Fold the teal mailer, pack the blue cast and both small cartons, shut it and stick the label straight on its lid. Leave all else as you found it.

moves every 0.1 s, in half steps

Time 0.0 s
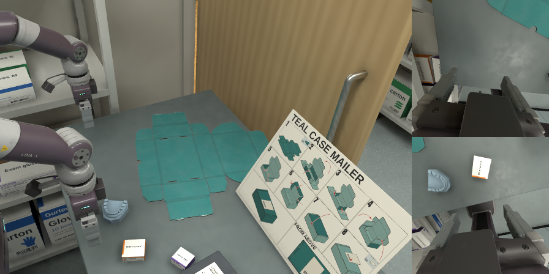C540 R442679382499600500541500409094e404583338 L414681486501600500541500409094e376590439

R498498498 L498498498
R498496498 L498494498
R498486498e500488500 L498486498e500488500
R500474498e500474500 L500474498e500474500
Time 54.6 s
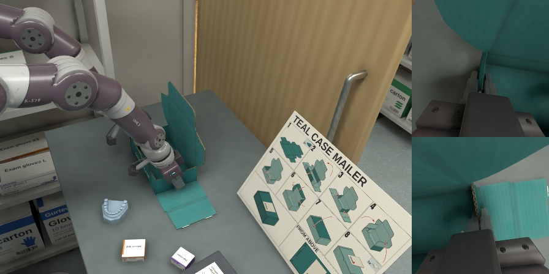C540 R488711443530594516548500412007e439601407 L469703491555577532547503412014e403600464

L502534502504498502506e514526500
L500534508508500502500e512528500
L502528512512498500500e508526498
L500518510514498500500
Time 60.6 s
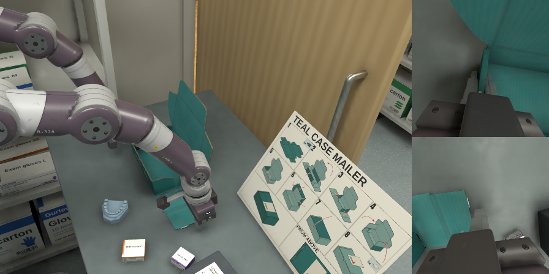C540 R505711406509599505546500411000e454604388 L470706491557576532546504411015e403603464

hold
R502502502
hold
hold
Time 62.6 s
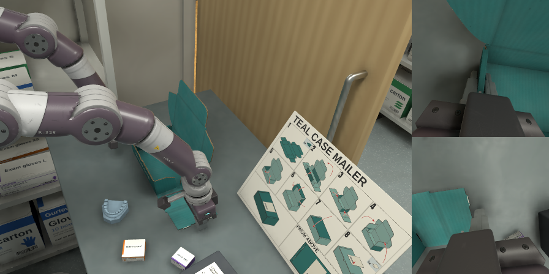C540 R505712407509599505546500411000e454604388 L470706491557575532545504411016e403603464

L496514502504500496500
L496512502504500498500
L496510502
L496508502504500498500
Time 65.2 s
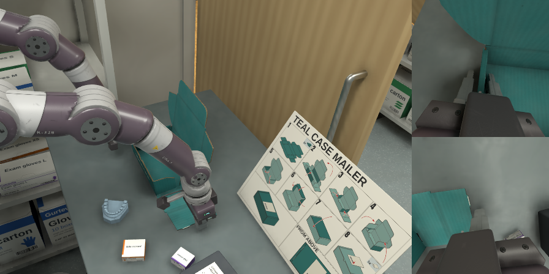C540 R505711406509599505546500411000e454604388 L470706492556572540544515411029e405604462

L498532506512498494488
L496532506512498496500
L496532506514498496500
L496532506514498494500
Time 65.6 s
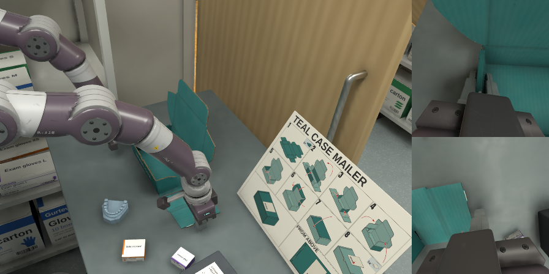C540 R505711406509599505546500411000e454604388 L470706492555572542543518412021e406604462

L496534508
hold
hold
L498526506500492492510
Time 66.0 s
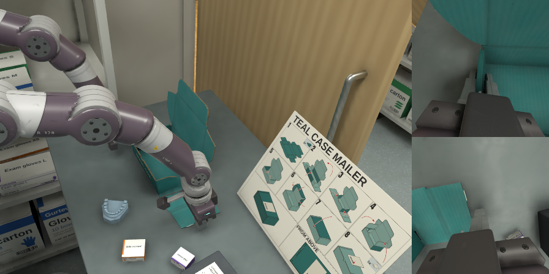C540 R505712406509599505546500411000e454604388 L470706492555573541543518411023e406604462

L500518502488488494500
L500508500484488494500
L502498498486492494483
L504496500492496494500
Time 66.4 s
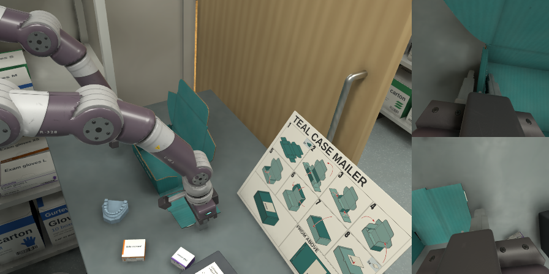C540 R506712407509599505546500411000e454604388 L470706492552578534549505413016e405602463

hold
hold
hold
L498504500504500494500
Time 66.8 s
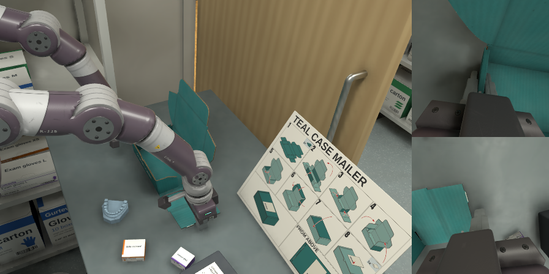C540 R505712407509599505546500411000e454604388 L470706492554577534549504413015e404602463

L500508500504500492500
L500514498504500494500
L498522500504500496500
L498526500504500494500
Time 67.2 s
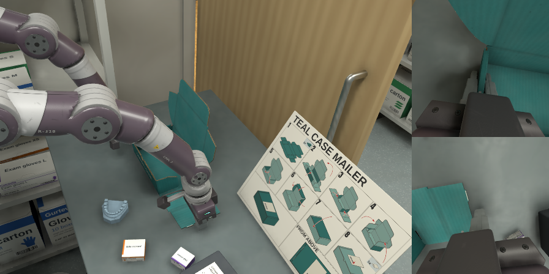C540 R505711407509599505546500411000e454604388 L471706492556575535549504413016e404603463

L498530500504500494500
L498530500
hold
hold
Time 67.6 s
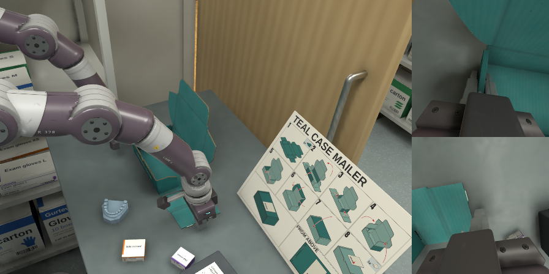C540 R505712407509599505546500411000e454604388 L471706492557575535549504413016e404604463

hold
hold
L498532500506500494500
L498536502
L496540502506500494500
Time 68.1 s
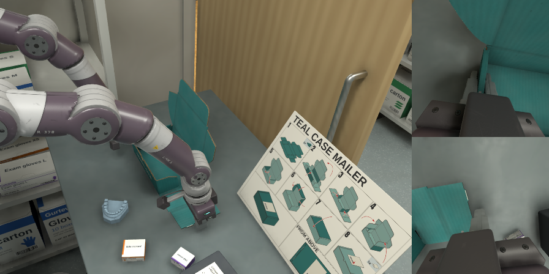C540 R505711406509599505546500411000e454604388 L471706492557574535549503413016e404604463

L496542502506500492500
L496546502
L496548502508500492500
L504502504500500500500
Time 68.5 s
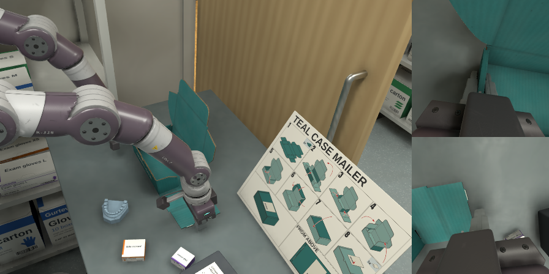C540 R505711406509599505546500411000e454604388 L471706492557574535549503413016e404605464

hold
L510502506
hold
hold
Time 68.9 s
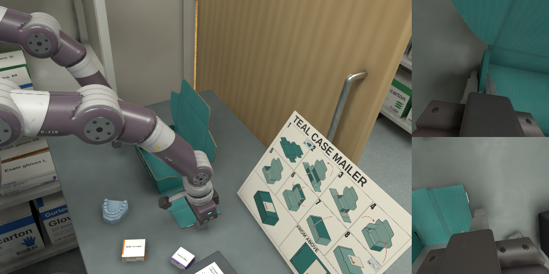C540 R506712407509599505546500411000e454604388 L472706492556576533548502413015e404603464

R492450510500500498510
R486406528502500496522 L496508500
R473404560506500488500
R463432588510498480513
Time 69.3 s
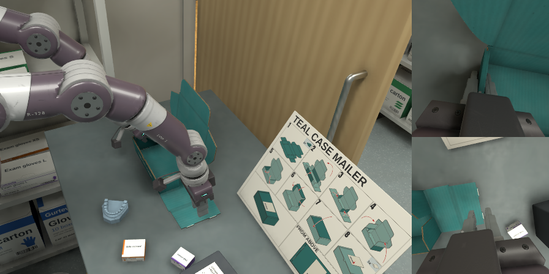C540 R504699411512599506545500411022e449590390 L472706492556575533549502413015e404603464

R459456603512498476500
R457472609512498476511
R453500605508498484500
R453520595506500492500
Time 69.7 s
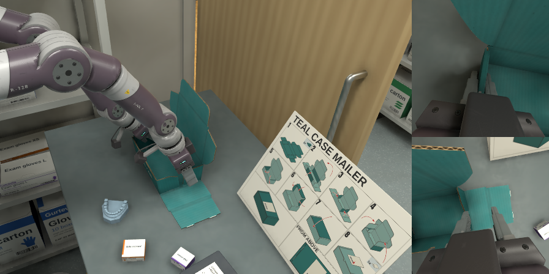C540 R494692436530594515547499412046e438585401 L472706492557575534549503413015e404603464

R469520556
hold
hold
R498498500
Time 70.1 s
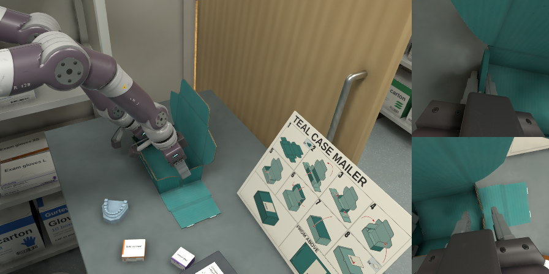C540 R490694443530594516546500411046e436587405 L472706492556575534549503413015e404603464

R500504502
R502534500500498500500
R504564498
R502572498
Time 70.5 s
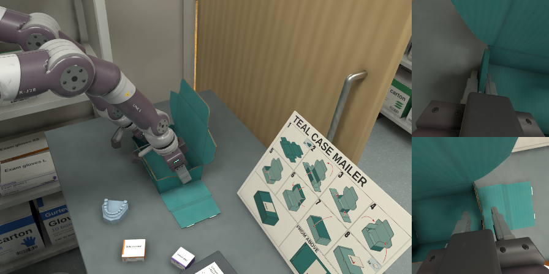C540 R491702443530594516547500412046e438593406 L472706492556575534549503413015e404603464

R500560498500500500482
R498534500
R496510502500500500460
R496500502500500498472
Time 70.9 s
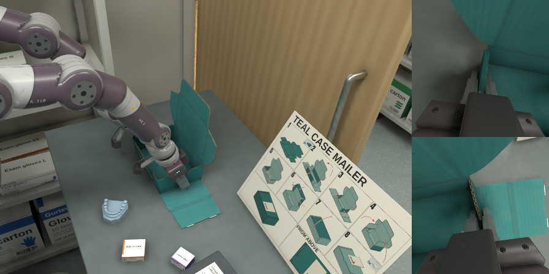C540 R491710443530594516547500412007e440600407 L472706492556575534549503413015e404603464

hold
R498500502500500500500
hold
R498504500
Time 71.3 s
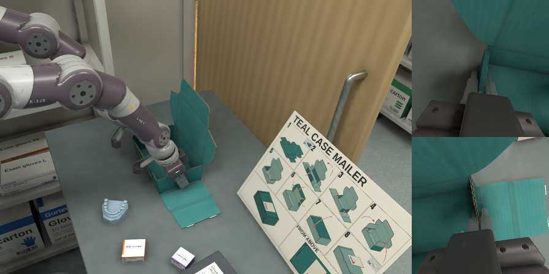C540 R490710443530594516547500412007e440600408 L472706492556575534549503413015e404603464

R498508500
R498514500
R498518498
hold
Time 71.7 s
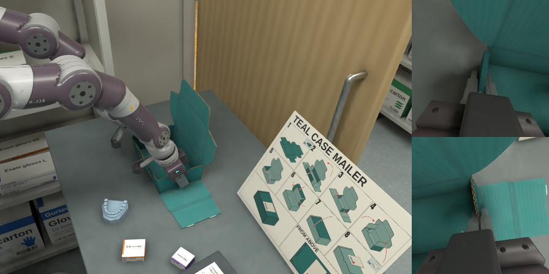C540 R490710444530594516547500412007e440600408 L472706492557575534549503413015e404604464

hold
R498520496 L496508498502500498504
R498522498
R498526498
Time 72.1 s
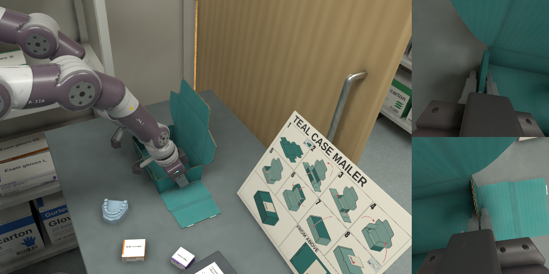C540 R490710444530594517547500412007e440601408 L472706492556575534549503413019e404604464

R498528496
R498528496
R498528496
hold
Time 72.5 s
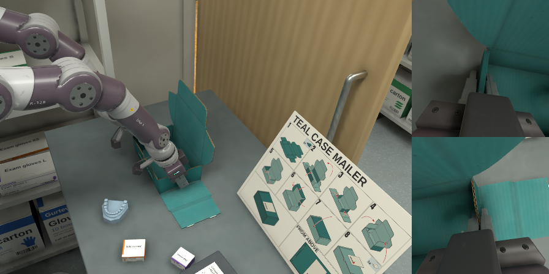C540 R490711444530594517547501412007e440602408 L472706492557575534549503413019e404604464

hold
L496508502502502502490
L494508502504504506500
L496510504
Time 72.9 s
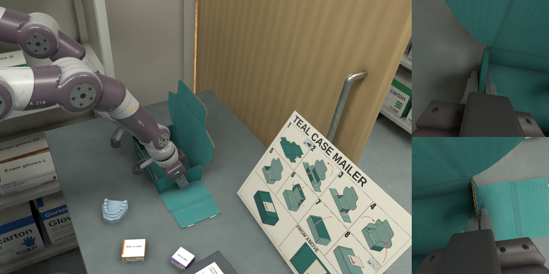C540 R490711444530594517547501412007e440602408 L472706492556576534548504412014e404603464

L496514504502502500509
L494516510504500500500
L492520516508500500500
L492524516512500500500
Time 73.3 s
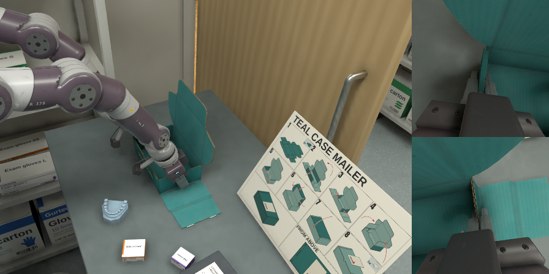C540 R490711444530594517547501412007e440602408 L471706493556575534547506412022e404604464

L494528516516500502500
L494530512516502504500
L494534512514500504500
L494536512512500502500
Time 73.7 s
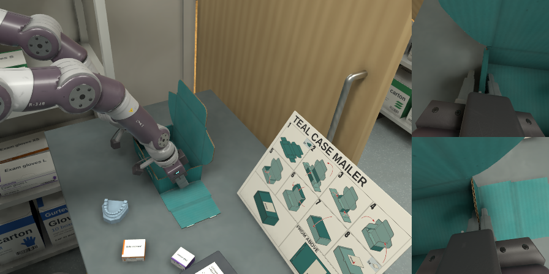C540 R490711444530594517547501412007e440602408 L471706493554574540546514412027e407604463

L494538512
L494540512
hold
hold
L494528508500496498494
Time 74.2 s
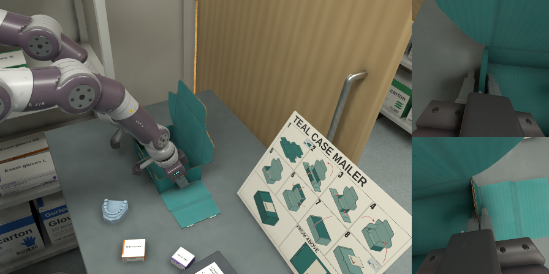C540 R490711444530594517547501412007e440602408 L471706493554574540545515412026e407604463

L496518504492494496485
L498510502490496494500
L498504502494498492500
L498502504498498494500
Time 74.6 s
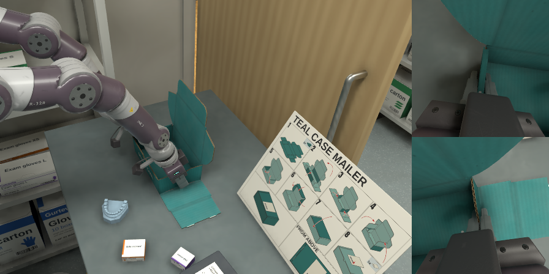C540 R490711444531594517547501412007e440602408 L471706492554577533547505412015e405603464

L498502504502500496495
L498508504
L498514504
L498520506
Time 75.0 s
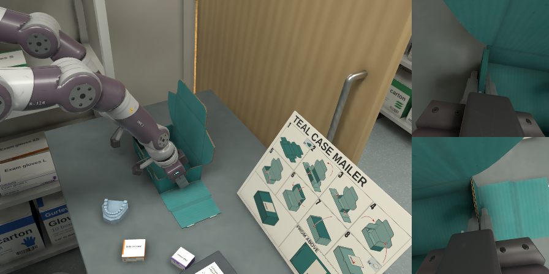C540 R490711444531594517547501412007e440602408 L471706492554577533547504412015e405603464

L498526506
L496530506
L496534506
L496536506
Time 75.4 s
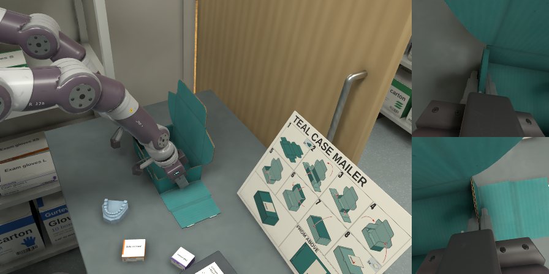C540 R490711444531594517547501412007e440602408 L471707492555577533547504412015e405604464

L496538506
hold
hold
hold
